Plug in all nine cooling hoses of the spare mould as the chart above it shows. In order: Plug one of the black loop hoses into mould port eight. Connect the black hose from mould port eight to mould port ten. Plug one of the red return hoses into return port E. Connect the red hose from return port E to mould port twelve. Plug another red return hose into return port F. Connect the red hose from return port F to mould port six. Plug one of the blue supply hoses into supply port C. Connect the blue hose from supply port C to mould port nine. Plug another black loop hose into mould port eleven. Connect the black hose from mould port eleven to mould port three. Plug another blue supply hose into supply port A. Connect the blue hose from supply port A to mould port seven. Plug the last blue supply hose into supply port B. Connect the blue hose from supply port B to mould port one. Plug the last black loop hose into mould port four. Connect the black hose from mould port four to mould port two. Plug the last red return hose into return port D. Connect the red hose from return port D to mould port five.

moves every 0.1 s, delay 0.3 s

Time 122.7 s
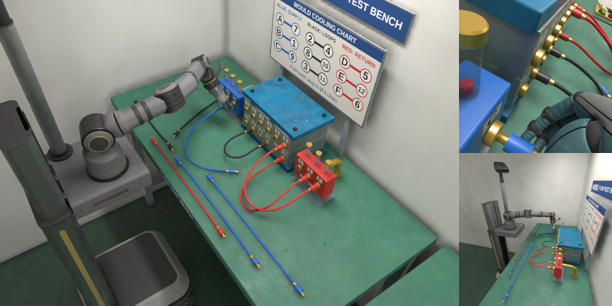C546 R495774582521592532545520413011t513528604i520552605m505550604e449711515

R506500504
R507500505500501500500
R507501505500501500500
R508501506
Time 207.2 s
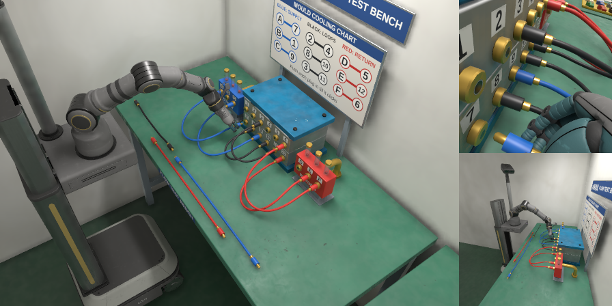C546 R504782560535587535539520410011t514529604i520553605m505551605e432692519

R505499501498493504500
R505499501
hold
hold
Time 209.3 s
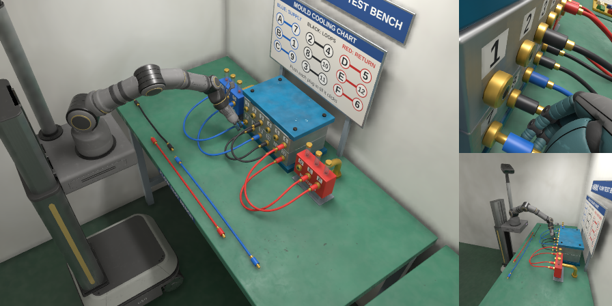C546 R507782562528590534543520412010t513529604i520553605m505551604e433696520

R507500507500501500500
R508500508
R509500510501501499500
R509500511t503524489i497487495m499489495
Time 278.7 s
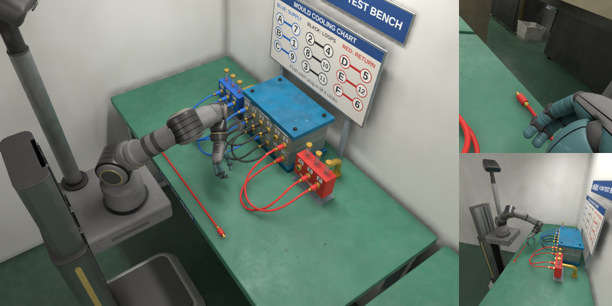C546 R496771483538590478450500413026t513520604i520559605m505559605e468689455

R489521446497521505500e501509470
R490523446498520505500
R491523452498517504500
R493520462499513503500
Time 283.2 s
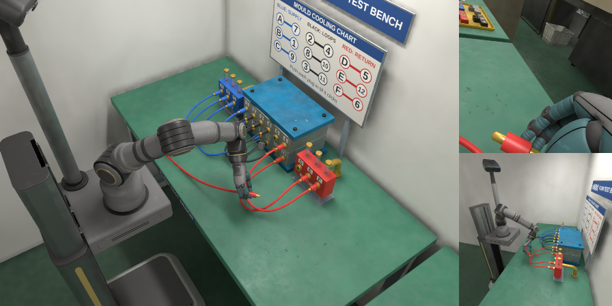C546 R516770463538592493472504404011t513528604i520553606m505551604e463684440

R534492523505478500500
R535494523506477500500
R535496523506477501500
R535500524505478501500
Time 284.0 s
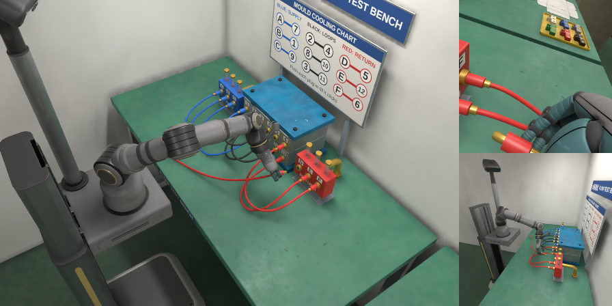C546 R540766480531592525526517405011t513528604i519553606m505551604e466688441

R512517509502494500500
R507510505
Rt501514495i499491497
Rt501512496i500492497m500495498
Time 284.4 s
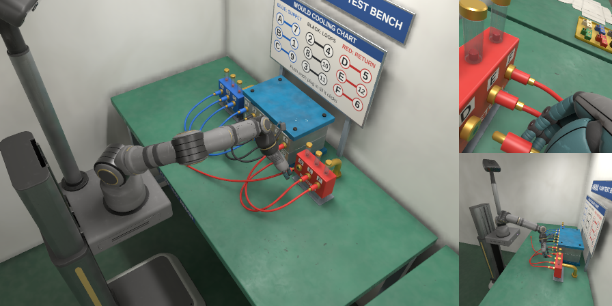C546 R548772487526591532540520411011t513528604i519553606m505551604e471696442

R500500500
hold
R501500500
R503500500500499500500
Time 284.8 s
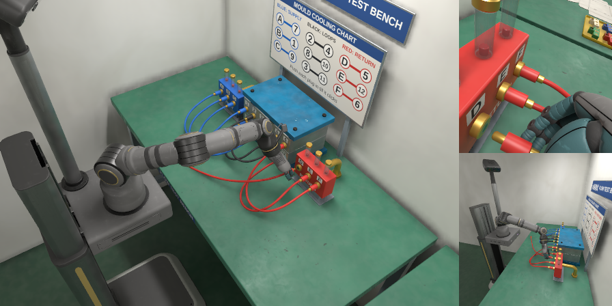C546 R549773487525591533542521412011t513528604i520553605m506551604e472698443

R506501500
R507500501500499500500
R507500502
R506500503
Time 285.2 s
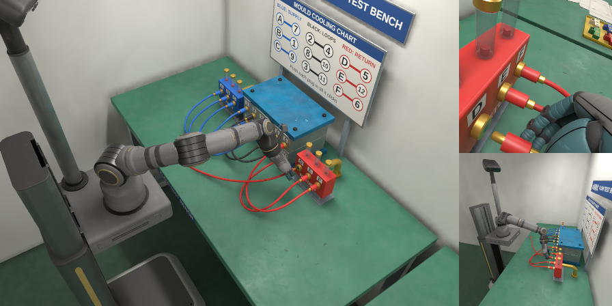C546 R550774487525591534542521412011t513528604i521552605m506551604e472698443

R505500504
hold
R502499502
Rt502514496i498492498m499494498
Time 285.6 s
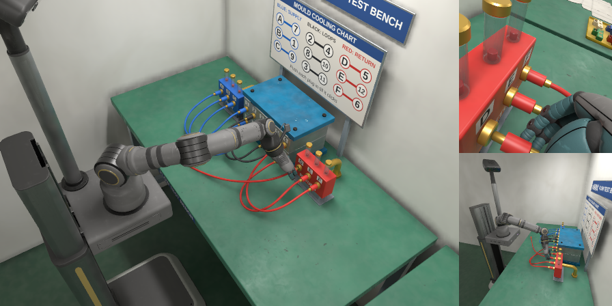C546 R552774488525591534543521412011t513528604i521552605m506551604e473700444

Rt502516494i498491497m499493497
Rt502518494i498490497m499492497
R501500501500501500500t503521492i498488496m499491496
R502500502t503524489i498486495m499489495
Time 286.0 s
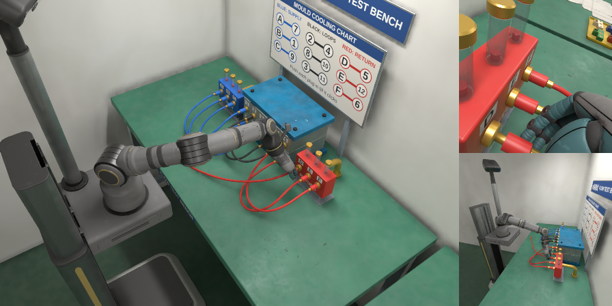C546 R553774489525591534542521412011t512528604i520552605m506551605e473701445

R504500504t504525489
R506500505500501500500m500488495
R506500507i497486495
R507501508500501500500
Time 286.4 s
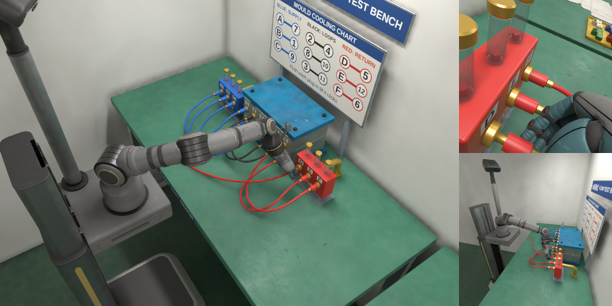C546 R553774489525591533542521411010t512529604i521552605m504551605e473701445

R507500508
R508500509501501499500
R509500510
R509501511501500499500
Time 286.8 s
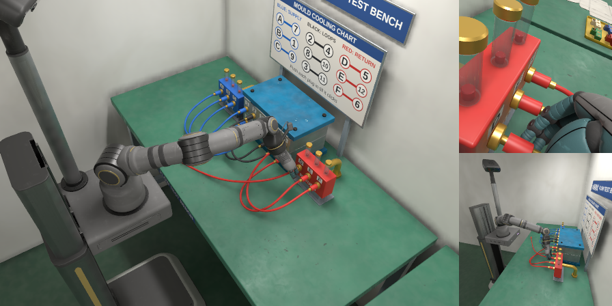C546 R554774490525591532540521411010t511529604i520552605m505551605e474702448

R507501510500500500500
R506501510
hold
R506502509501499499500
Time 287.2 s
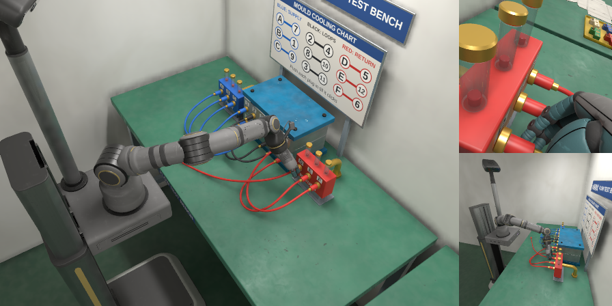C546 R556774490526591532538521410010t510530603i520552605m505552605e475704449

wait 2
R503501504
R500500499500499500500
R499500498
R498500498t504518493i498488497m500490496
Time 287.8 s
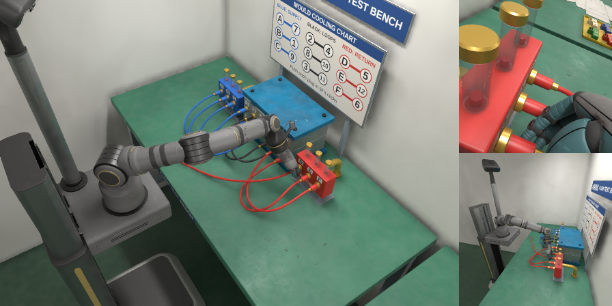C546 R556774491526591531537520409010t509530603i520553605m505552605e475704451

R499500499500500500500t501507498i499496499m500497499
Rt499500500i500501500m499501500
Rt499499500m499501500
Rt499499500i500502500m499502500
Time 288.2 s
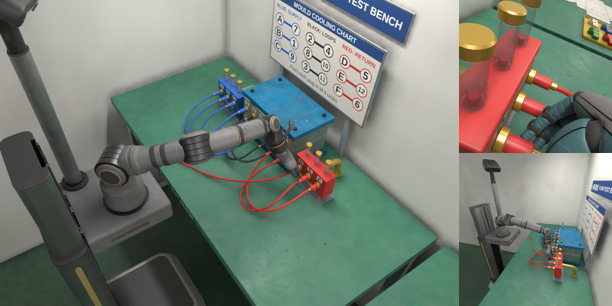C546 R555774490526591531538520410010t510530604i520552605m505552605e474703449

Rt499498499i500502499m500502499
Rt500494499i499506499m500506499
R500500499t501492500i500505500
Rt502494500i500503500
Rt502497501
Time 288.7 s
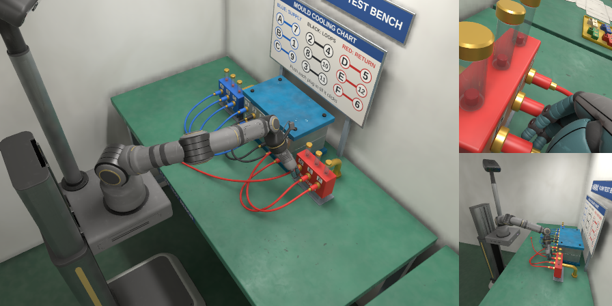C546 R555774490526591531538520410016t510526604i520555605m505555605e474703449

R499497499t502499501
R495483494m501500500
R490467488
R481460483
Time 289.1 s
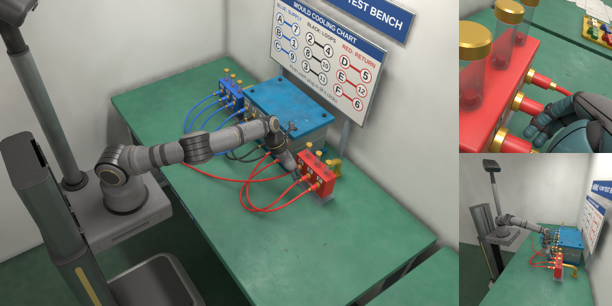C546 R555774490526591531538520410027t511520604i520559605m505559605e474703449

R474463479e479468472
R466471476
R464478475
R473487483
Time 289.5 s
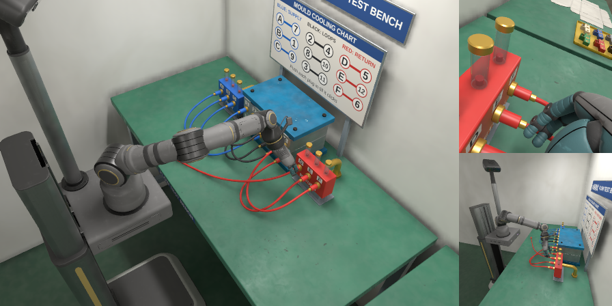C546 R550763485526591531538520410027t512519605i520559605m506559605e471696444

hold
R497499498
hold
hold
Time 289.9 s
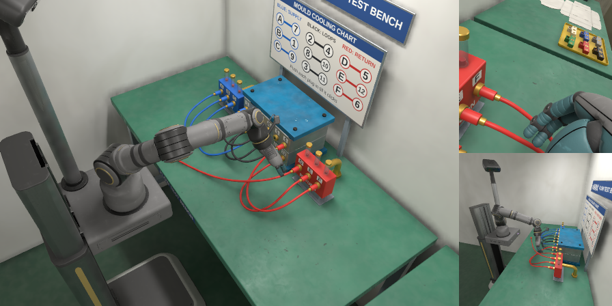C546 R539756478527591531538520410027t512519605i520559605m506559605e462685435

R500500500 B500499500
B500491500
B500476500
B500461500
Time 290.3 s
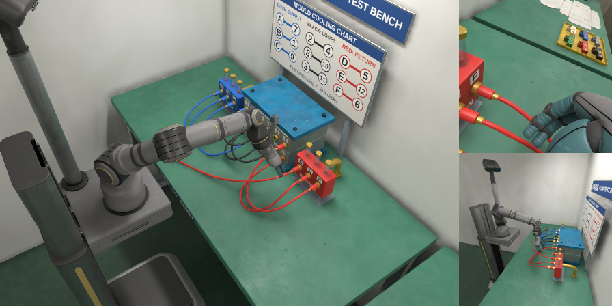C546 R539756478526591531538520410027t512519605i520559605m506559605e461684434

B500451500
B499448500
B499452500
B500463500
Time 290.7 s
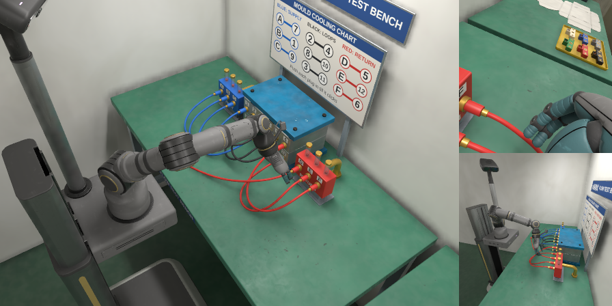C546 R546756467526591531538520410027t512519605i520559605m506559605e466684426

B500478500
hold
hold
hold
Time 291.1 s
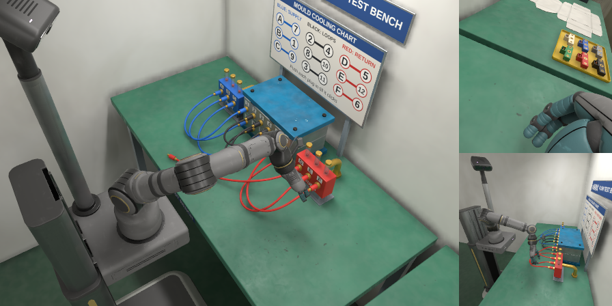C546 R556756451526591532538521410027t512519605i520559605m506559605e476684409

hold
hold
hold
hold
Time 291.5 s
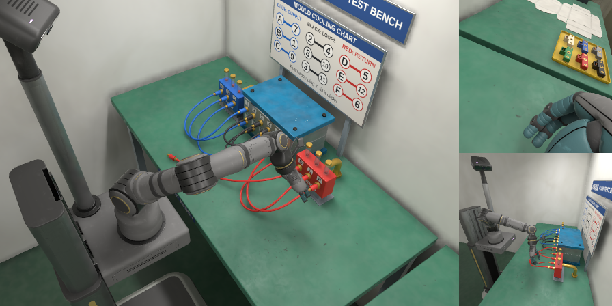C546 R555756451526591531538520410027t512519605i520559605m506559605e477684408

B500502500
B500508500
B500518500
B500529501
B500538501
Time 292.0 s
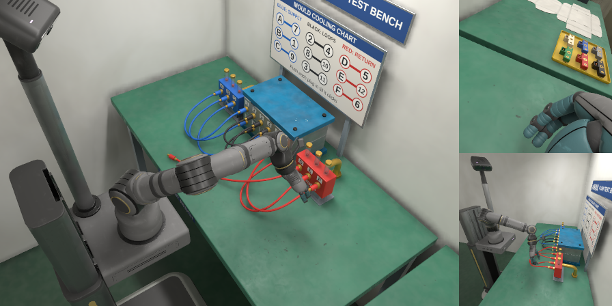C546 R556756451526591531538520410027t512519605i520559605m506559605e477684408

B500546501
B500554501
B500560501
B500564501
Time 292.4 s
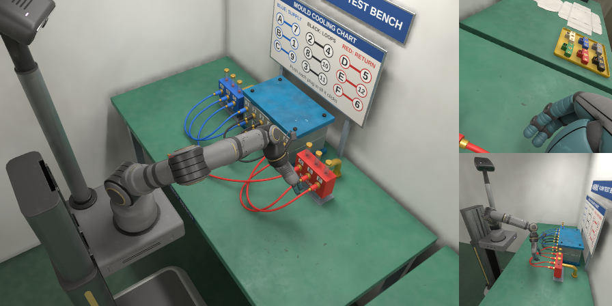C546 R549756461526591531538520410027t512519605i520559605m506559605e471684418

B500566501
B501568501
B501568501
B500565501
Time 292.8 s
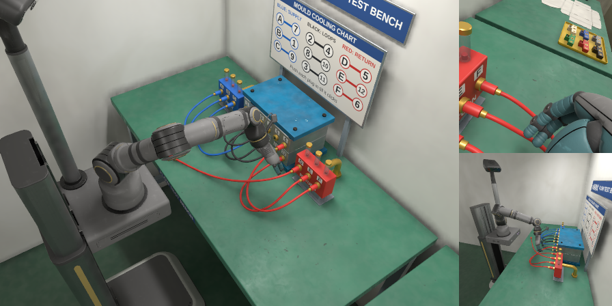C546 R536756483526591531538520410027t512519605i520559605m506559605e458684439

B500561501
B500556500
B500550500
B500542501
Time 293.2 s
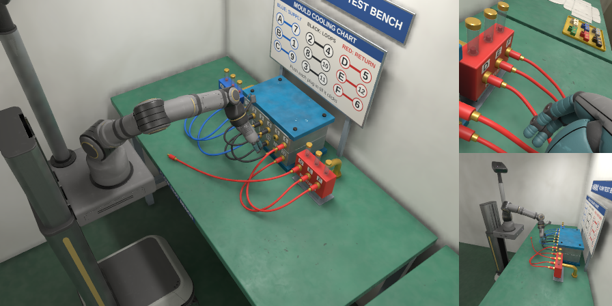C546 R520756508526591531539520410027t512519605i520559605m506559605e442684464

B500533501
B500523500
B500513500
hold
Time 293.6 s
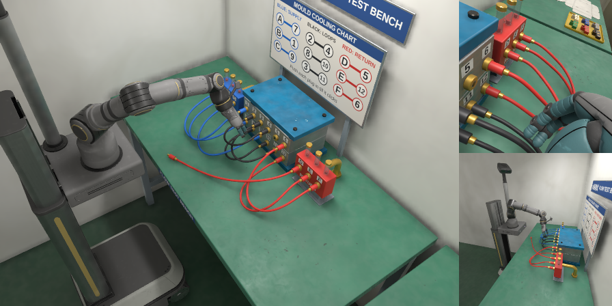C546 R508756527526591531539520410027t512519605i520559605m506559605e431684483

hold
hold
hold
hold
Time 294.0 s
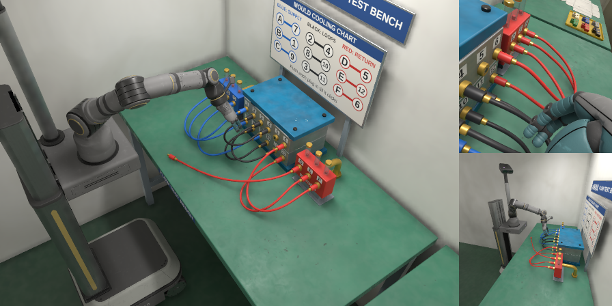C546 R505756533526591531539520410027t512519605i520559605m506559605e427684488

hold
R493502499499495500500
R485504497499489499500
R479506496498483498500
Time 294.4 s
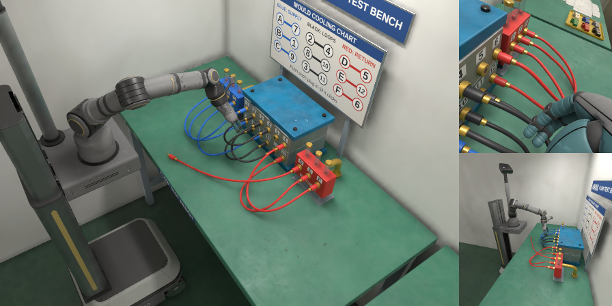C546 R505756532526591531539520410027t512519605i520559605m506559605e427684488

R476507495498481498500
R476508496497479498500
R477509496497479499500
R479510496498478498500
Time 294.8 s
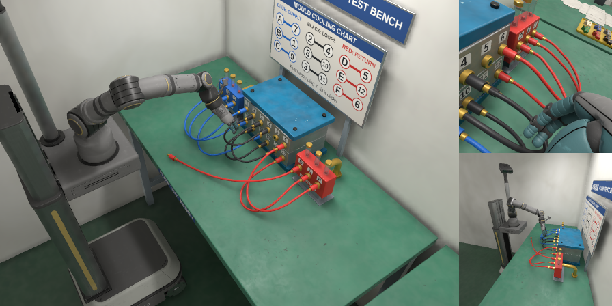C546 R499757532523592533552518416027t512519605i520559605m506559605e424681485

R481510496498478498500e483495484
R481510496498478498500e484497484
R481510496498479498500
R481510497499479497500
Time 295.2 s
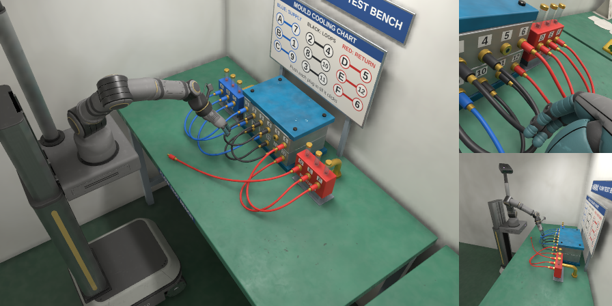C546 R491761530516592535572513432027t512519605i520559605m506559605e416677480

R481510497499479497500
R481510497499478497500
R481510497499478497500e486502485
R481510497499478497500e487504484
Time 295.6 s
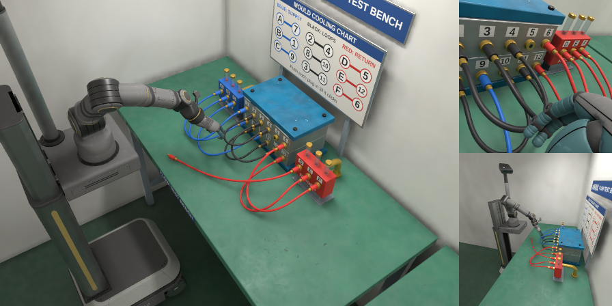C546 R484764529509593536588509454027t512519605i520559605m506559605e410676475

R481509497500479497500e487505484
R481508497500479497500e487504486
R481508497500479497500e487504487
R481509497500478497500e488504488
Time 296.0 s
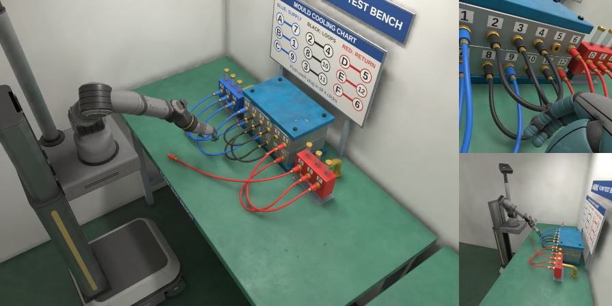C546 R476768528503593537598505480027t512519605i520559605m506559605e405676470

R481509497501478497500e488504489
R480508496501479497500e489503492
R480507496501479497500e491501494
R480508497501479498500e493501496
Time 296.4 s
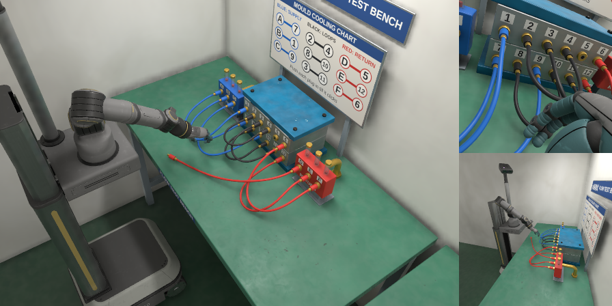C546 R469771527497593536600501507027t512519605i520559605m506559605e401678465

R480509497501478498500e496502497
R481509497501478498500e498502497
R481509497502478497500e500503497
R480511497502479497500
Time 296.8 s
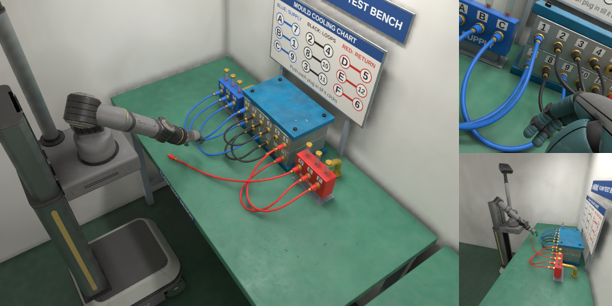C546 R462774526492593536595497530027t512519605i520559605m506559605e397679463

R480513497502479498500
R480516497502479498500
R480518497502479498500
R482517497502481499500
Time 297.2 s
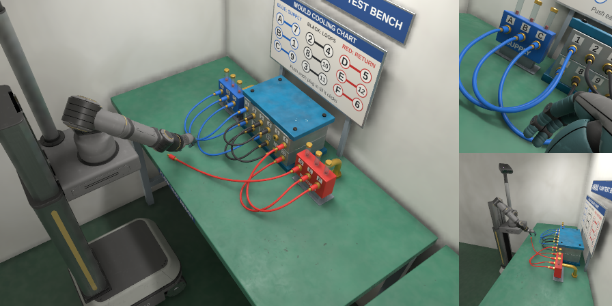C546 R454778524485593534582492557027t512519605i520559605m506559605e396680461

R485514497502485499500
R491509499501491500500
hold
hold
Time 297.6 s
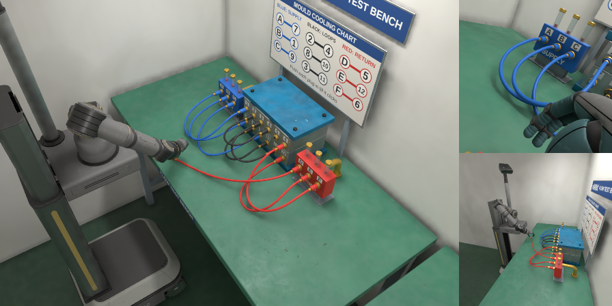C546 R447784523479592532565488575027t512519605i520559605m506559605e399684459

hold
hold
hold
hold
R501500501
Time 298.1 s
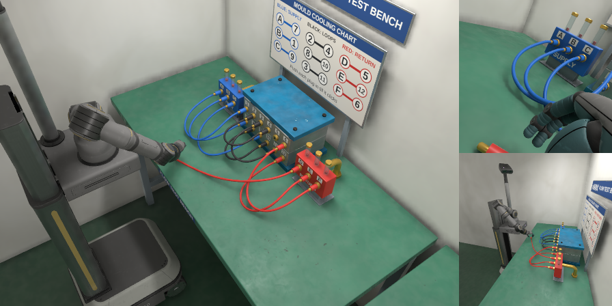C546 R445786523477592532561488578027t512519605i520559605m506559605e401686458

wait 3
R498510504501497501500
R496521508501495501500
R495525510501495501500
R495522508
R496513505
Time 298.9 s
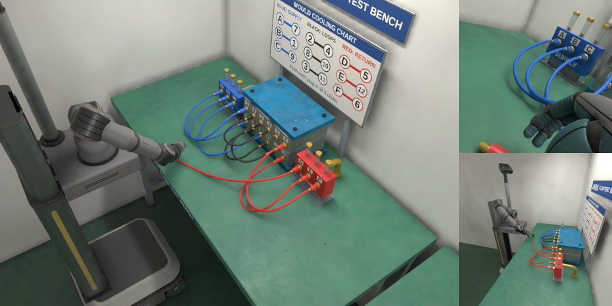C546 R444787524476592532560488579027t512519605i520559605m506559605e402687458

hold
R500503501t500502500i500498500m500498500
Rt500508500i500492500m500492500
Rt500504500i500495500m500496500
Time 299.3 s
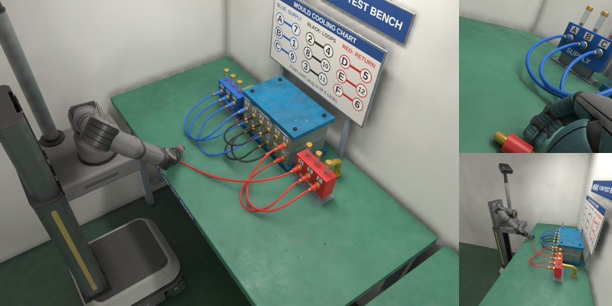C546 R443794526475591532557488581026t513520604i520559605m506559605e407694455

Rt499506499i500498500
Rt499512496i499496498m499496498
Rt500518494i499492497m499492497
hold
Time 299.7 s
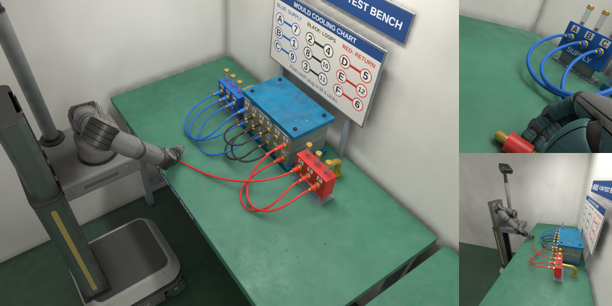C546 R443794526474591531557488581017t514525604i520554605m506554605e407694456

Ri499491498
hold
Ri498490497
Rt502514495m500493498
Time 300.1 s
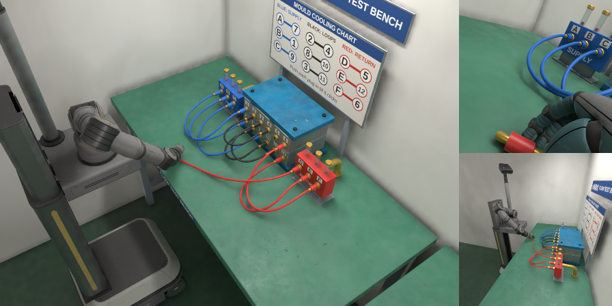C546 R443795526475591532557488581012t513529603i520554605m505553604e407695455

hold
R500499500
R500491500500501500500
R501481501500503500500
R506471500499508501500t501509497i499493498m500496498
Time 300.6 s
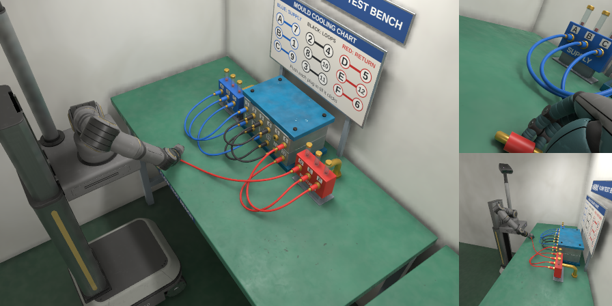C546 R443795526475591532557487581011t514529603i520554605m505553604e407695455

R513467499498513501500
R520471497497518502500
R526477496498521502500t501511496
R530483495498523502500t501513496i499491498m500495498
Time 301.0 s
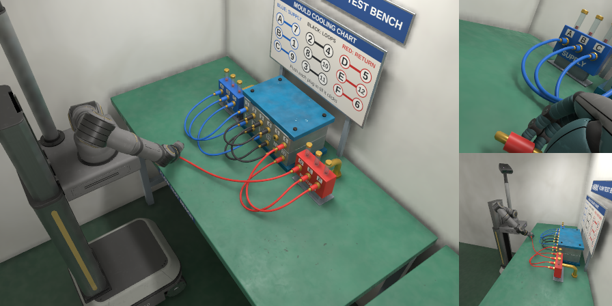C546 R443789526476592532560488579011t514529603i520554605m505552604e403690457

R532486495498523502500t501511497i499492498
R532487495498523503500t502513496i499491497
R532488496498523503500t502511496i498493497
R532487496498523503500t501510497m499496499
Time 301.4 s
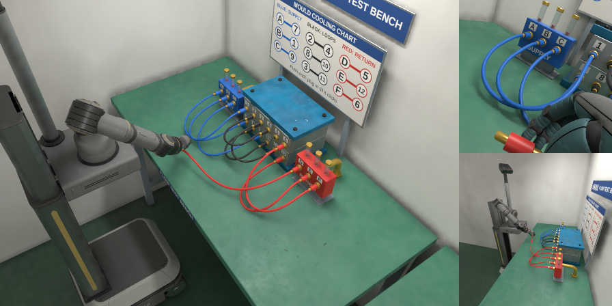C546 R450780525481592534575492565012t514529603i520554605m505552604e398682460

R532488495498523503500i499494498
R532487495499523503500m500497499
R532488495499523503500
R532488496499523503500
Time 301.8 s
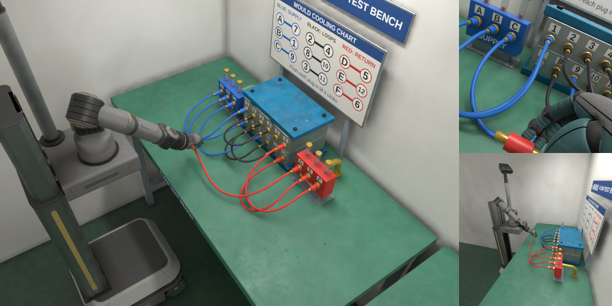C546 R464775523488592537593497537012t514528604i520554605m505552604e399679464

R532488496499523503500
R532488497499523503500i498493498m500496498e512485534
R532489497499523503500e513485542
R533488497500523503500t502512496i498492498e512487545
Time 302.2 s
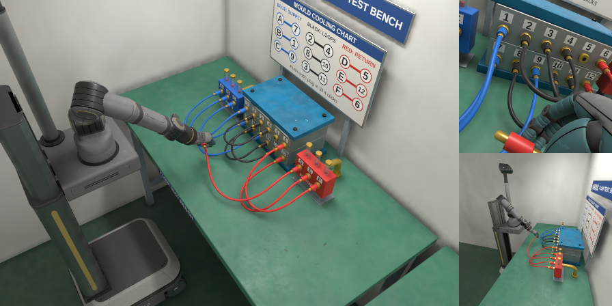C546 R475771521495593538600501510012t514528604i520554605m505552605e402674471

R534486498500523503500t502514495i499491497m499495498e511493533
R534485498500523503500t502515494i499490497m499494497
R533487498501523504500
R532488498501523504500t502516494m500493497
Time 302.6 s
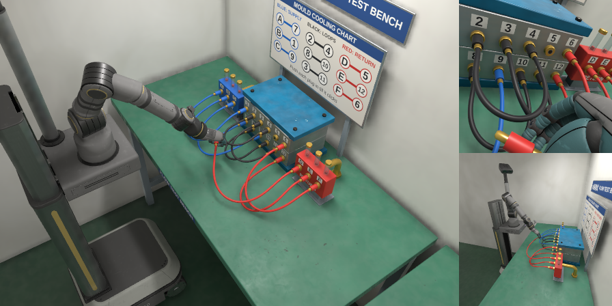C546 R487767520502593538598506481012t514528604i519554605m505552604e407669485

R532488499501523503500i498489497
R532488499501523503500
R532489499502523503500
R533490498502524502500
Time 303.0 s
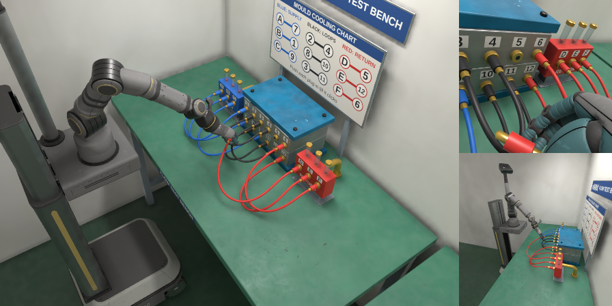C546 R499762519508592537588510454011t514529604i520554605m505552604e412671489

R534492499502523502500
R535496500502523502500
R535503500502522502500
R532511501502519501500
